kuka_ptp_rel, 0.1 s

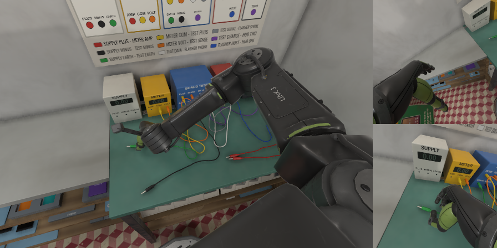R joints 86 29 -119 111 -154 68 -35, 502 -64 35, 22 38 -90, 88 -48 1, 9, tips 17 30 107, 18 64 108, 6 44 74, -10 41 66, -22 39 60. L joints 109 96 -85 142 81 -81 46, 332 327 258, 0 0 -100, -100 0 0, 96, tips 15 12 123, 21 -106 124, 4 -106 125, -13 -107 122, -28 -104 102. Torso joints 461. Base. Head -29 50. Camera 90 -36 576, 57 -32 -76, -49 -87 0

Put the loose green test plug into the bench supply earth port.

R: PTP_REL {A1 -0.87, A2 -0.80, A3 -0.12, A4 -1.36, A5 -0.63, A6 -0.68, A7 0.01}
R: GRIP(9.7)
